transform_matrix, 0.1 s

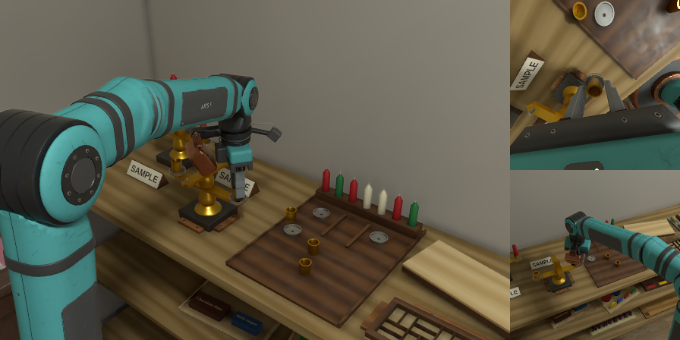R 613 238 122, 0 0 -100, -50 -86 0, 35. Camera -80 -537 782, 60 62 -51, 71 -70 -2
matrix: 0.864 -0.504 0.003 0.613 -0.504 -0.864 0.001 0.238 0.002 -0.002 -1.000 0.122; gripper: 0.035

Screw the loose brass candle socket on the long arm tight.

matrix: 0.999 0.049 0.001 0.613 0.049 -0.999 0.002 0.238 0.001 -0.002 -1.000 0.122
